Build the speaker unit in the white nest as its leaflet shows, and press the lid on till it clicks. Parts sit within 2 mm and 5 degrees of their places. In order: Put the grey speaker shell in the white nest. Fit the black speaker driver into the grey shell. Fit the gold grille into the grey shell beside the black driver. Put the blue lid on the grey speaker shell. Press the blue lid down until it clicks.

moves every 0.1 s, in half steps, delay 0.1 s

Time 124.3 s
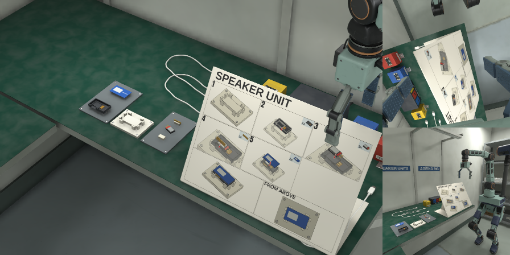C543 R576719487500600499437499422138e623656412

hold
B500501500
B502505500
B504511500
B505516500
B506520500
B508524500
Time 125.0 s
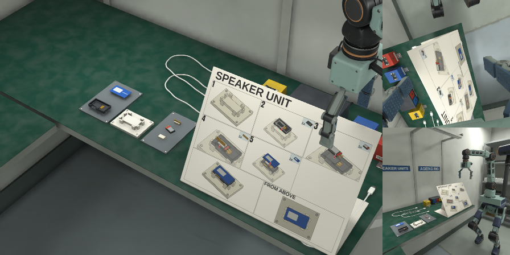C543 R572719484499600499437499422138e617656408

B509528500
B510531500
B510534500
B511536500
B512536500
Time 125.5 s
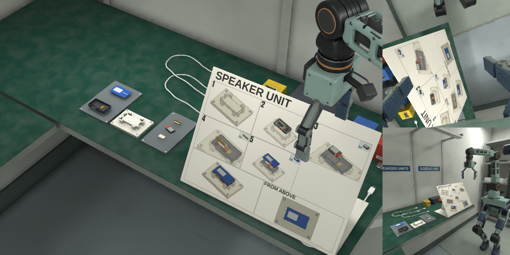C543 R557719475500600499437499422138e602656398

B512536499
B511535499
B511534500
B510532500
B509529500
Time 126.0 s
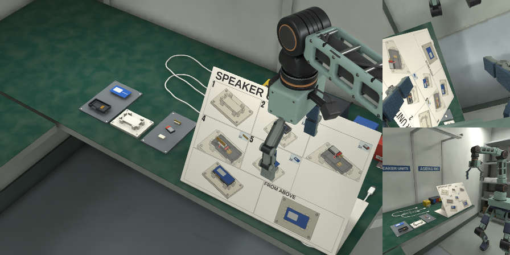C543 R539719463500600499437499422138e585656387

B508526500
B507522500
B505517500
B504512500
B502507500
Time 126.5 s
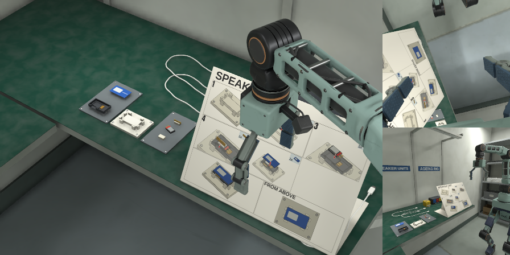C543 R529719456500600499437499422138e576656381

B501503500
B503502498
B507504494
B512508490
B517511487
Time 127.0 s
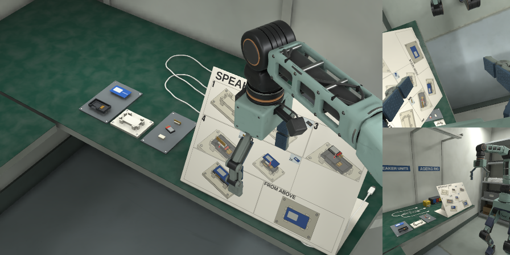C543 R527719457499600499436499423138e572656381

B522515484
B526518481
B529520477
B533522474
B537524471
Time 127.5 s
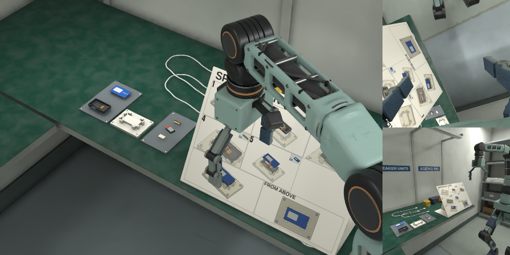C543 R518719463499600499431499428138e556656384

B541526469
B544528467
B546530464
B549531462
B552533460
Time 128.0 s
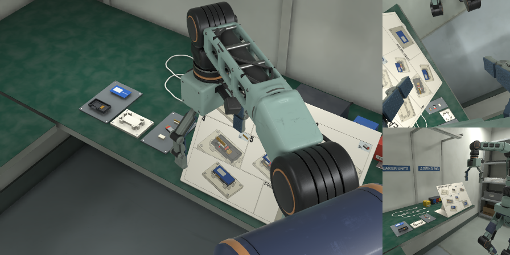C543 R503719475499600499422499437138e530656392

B553534460
B555535458
B557536456
B557537456
B556536457
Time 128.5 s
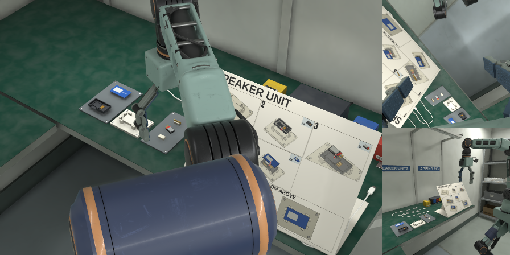C543 R486719493499600499413499450138e499656407

B557536456
B557536456
B556536457
B556535458
B555535458
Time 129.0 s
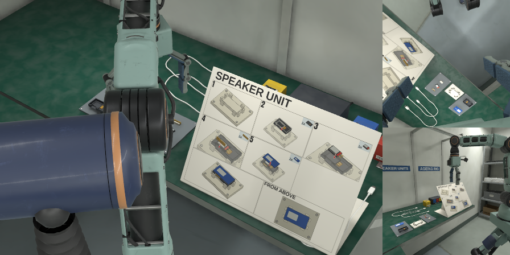C543 R473719513499600500406499466138e471656427

B552533460
B550532462
B547530464
B543528466
B541527468
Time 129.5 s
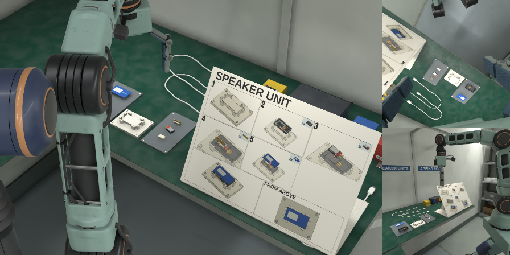C543 R463719534499600500402499480138e450656448

B538525471
B535523473
B530520477
B526518480
B521514483
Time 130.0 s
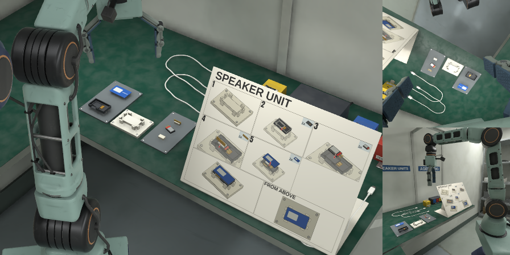C543 R458719550499600500400499491138e437656464

B518512486
B513509490
B509506493
hold
hold
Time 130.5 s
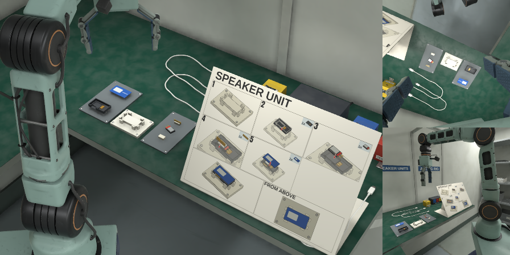C543 R457719555499600500400499494138e433656470

hold
hold
hold
R494508510500492500460
R486518519500484500460
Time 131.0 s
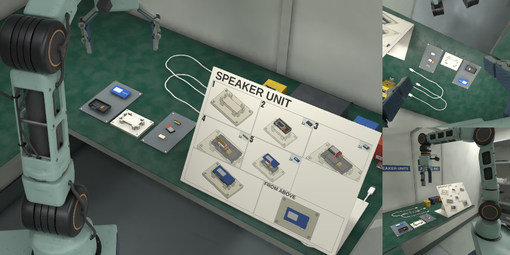C543 R457720556499600500401499490134e433656470

R475534534500478500460
R469548546500474500460
R460564560500472500460
R455574565500472500460
R451580566502470500460
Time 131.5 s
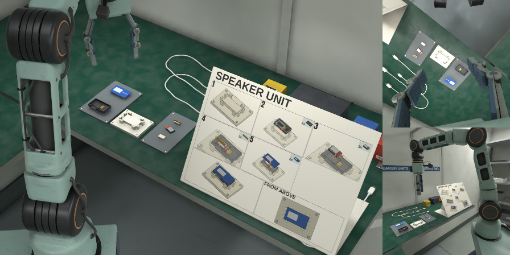C543 R448734569499600499405499468073e433658482

R453584566502470500473
R456586563502472500500
R460592558502472500500
R464594551502472502500
R471594545502472502500
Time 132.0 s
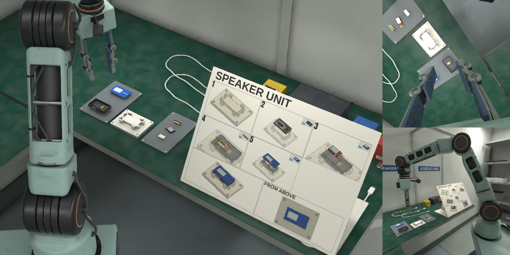C543 R436759585499600499417499444046e433666500

R477590536502472500500
R483584524502472500500
R489568515502472500500
R493554508502472500500
R498538502500478500500
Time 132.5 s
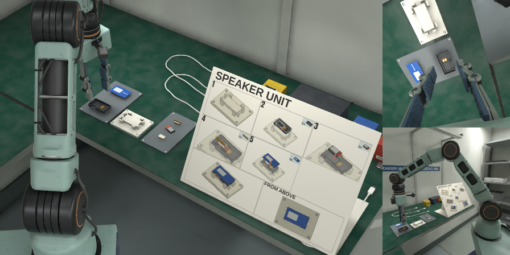C543 R431780591500600499435499424046e434673511

R500524502500486502500
R500512500500492502500
hold
hold
hold
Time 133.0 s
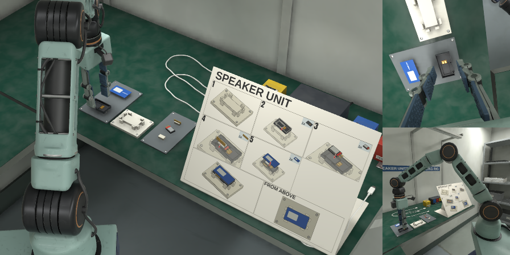C543 R431783591499600500441499419046e435674512

R502510502500502498500
R504518501
R504522499500502500500
R502520498
R500516500
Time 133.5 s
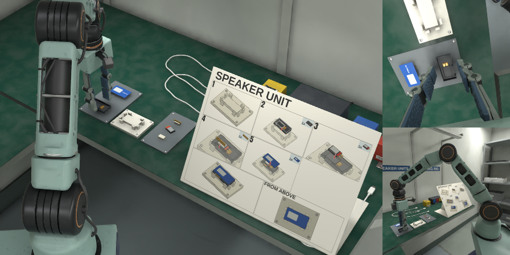C543 R432788591499600499440499420046e435675513

R500512500
R500506500
R500502500
hold
R500500500500500500481
hold
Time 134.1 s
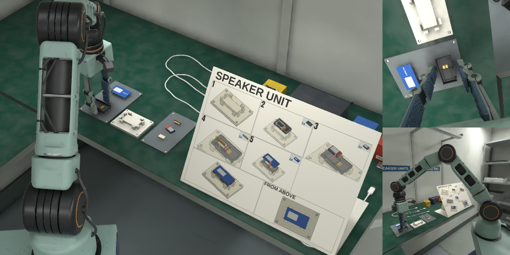C543 R432789591499600499440499420046e435675514

hold
hold
hold
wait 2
R500492500
R502484500
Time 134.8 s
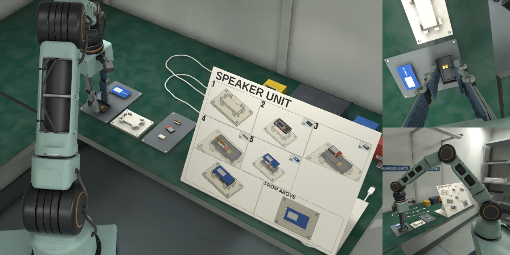C543 R432789591499600499440499420031e435675514

R512476491
R527474482
R548478467
R562486456
R569494452
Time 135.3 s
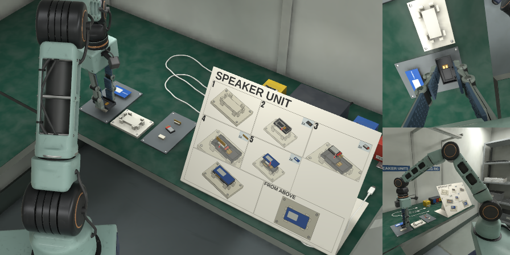C543 R442783585499600500440500420031e438670507

R566500455
R553508464
R539512473
R525514484
R512512491
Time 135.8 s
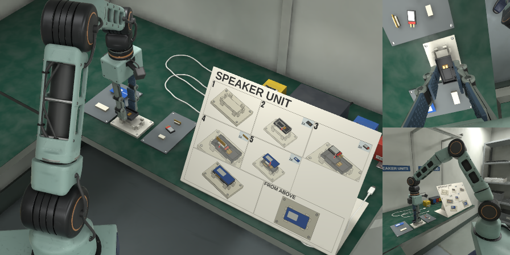C543 R454785576499600500440499420031e442668502

R505508497
hold
hold
hold
R500504500500498500500
R502510502
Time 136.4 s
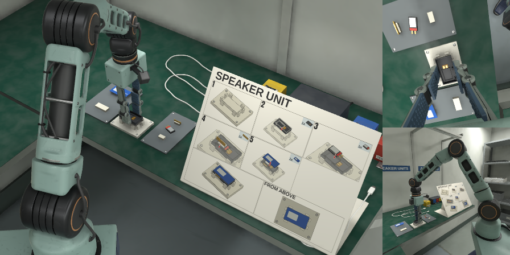C543 R456786575499600500440499420031e443668502

R502512502
R500508502
R500506500
R500506500
hold
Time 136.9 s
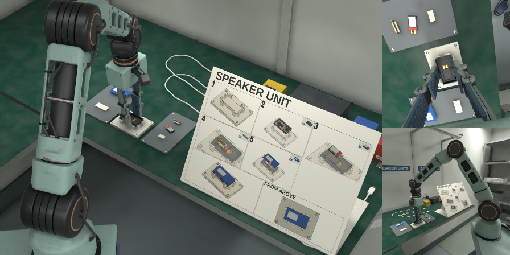C543 R456788575499600500441499420031e443669503

R500500500500500500510
R500500500500500500508
hold
hold
hold
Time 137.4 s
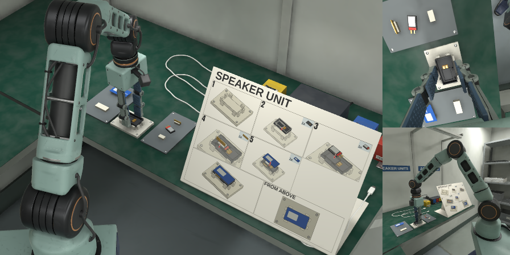C543 R456789575499600500441499420039e443669503

hold
R500492500
R502484500
R516480497497506497500
R533480491492512493484
R554484486488516492500
R570492483488518490500
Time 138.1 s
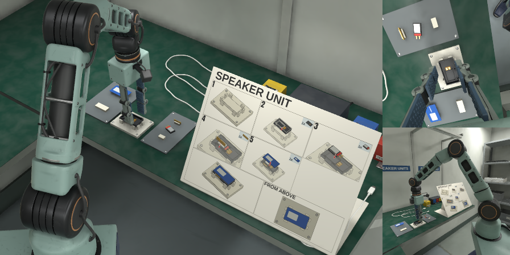C543 R461784574502600496436498423032e443668503

R576502481487518488500
R570506483487518488500
R556512486489520486500
R541514489491520486500
R523514495492514490500
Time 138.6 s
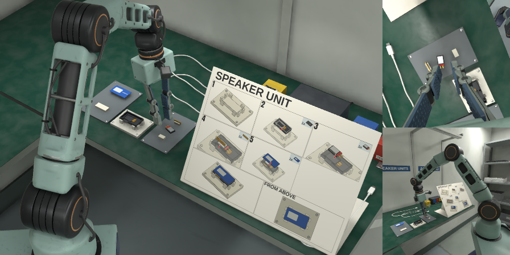C543 R479786570511598483423498437023e446673509

R512514497494508493500
R504508499497504495500
hold
hold
hold
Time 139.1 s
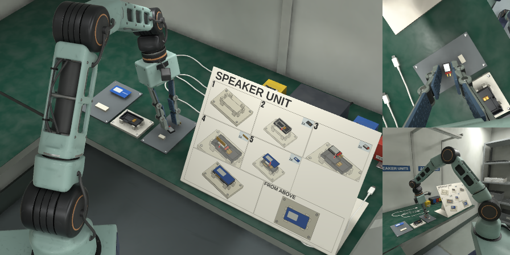C543 R481788569515596478419499441023e445675512

R498508500
R498514500
R500514500500502500500
R500510500
R500508500
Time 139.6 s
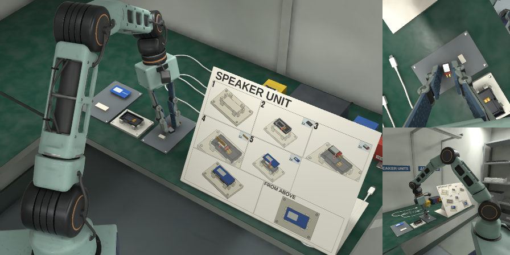C543 R481790569515596478419499442023e445676513

R500506500500500500488
hold
hold
hold
R500498500
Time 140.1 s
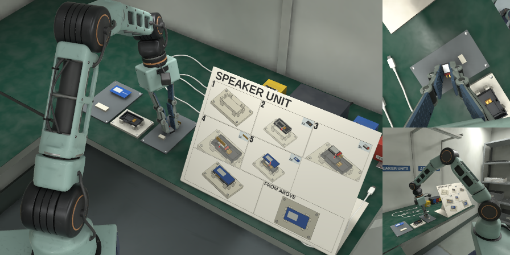C543 R481791569515596478419499442015e445676513

R500492500
R498486500500504500500
R496482501505524497500
R494480501511548494500
R485478505516570490500
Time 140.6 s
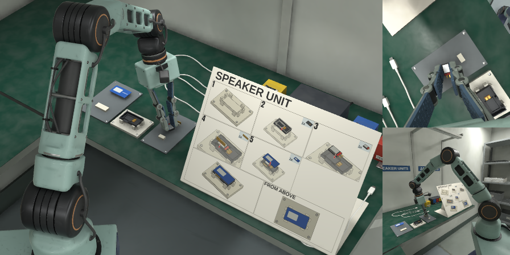C543 R480787569513597480409504458015e444674511

R473480508516582488500
R464482512516588488500
R456484514516588490500
R450488515517588492500
R448492515517590492500
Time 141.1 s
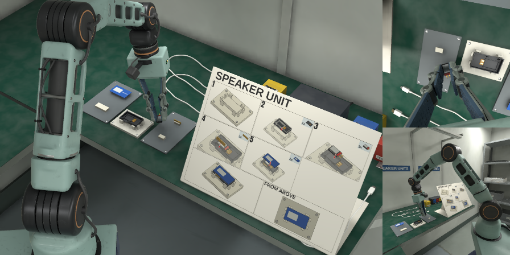C543 R470783573509599486409514539015e436672509

R450498515515592495500
R454500514513592495500
R460502513514590497500
R464504512512590497500
R469508509512592499500
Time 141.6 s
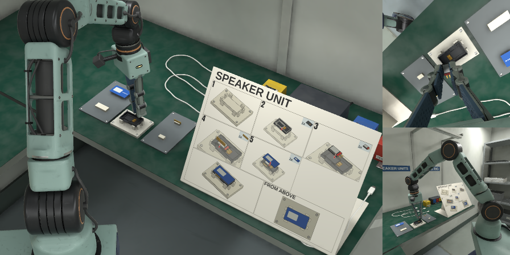C543 R459783576505600492464509593015e428671508

R473510508510590500500
R481508506509592502500
R487508505509588502500
R492508502506570501500
R496506501504546501500
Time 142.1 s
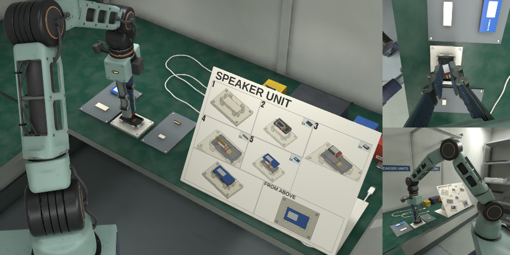C543 R453785578500600498546501589015e422671508

R498504500502526502500
hold
hold
R500504500500502500500
R500508502500504500500
